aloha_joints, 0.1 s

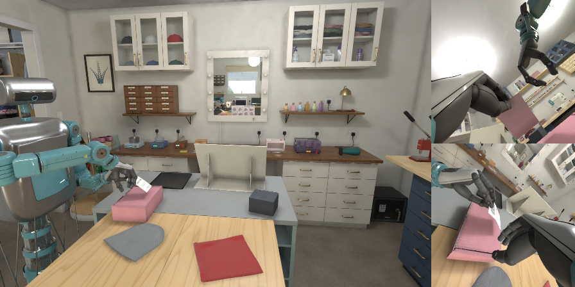R joints 93 33 -88 90 94 -51 -11, 534 -53 170, 3 5 -100, 42 91 6, 24, tips 15 27 125, 21 66 125, 4 66 125. L joints 3 11 -36 115 -100 -30 96, 490 67 169, 96 -12 -24, -24 6 -97, 0, tips 16 -40 123, 21 -51 125, 5 -50 124. Torso joints 346. Base. Camera 1056 -974 585, -13 97 -22, 99 14 -1
[0.052, 0.198, -0.634, 2.010, -1.751, -0.525, 1.671, 0.00, 0.016, -0.040, 0.123, 0.021, -0.051, 0.125, 0.005, -0.050, 0.124, 1.626, 0.580, -1.534, 1.578, 1.646, -0.889, -0.184, 0.25, 0.015, 0.027, 0.125, 0.021, 0.066, 0.125, 0.004, 0.066, 0.125, 0.346, 0.000, 0.000, 0.000]

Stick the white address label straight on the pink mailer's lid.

[0.098, 0.249, -0.725, 1.890, -1.804, -0.651, 1.791, 0.00, 0.018, -0.056, 0.117, 0.020, -0.040, 0.121, 0.005, -0.043, 0.120, 1.573, 0.449, -1.526, 1.402, 1.726, -0.920, -0.389, 0.24, 0.015, 0.027, 0.125, 0.021, 0.066, 0.126, 0.004, 0.066, 0.125, 0.346, 0.000, 0.000, 0.000]
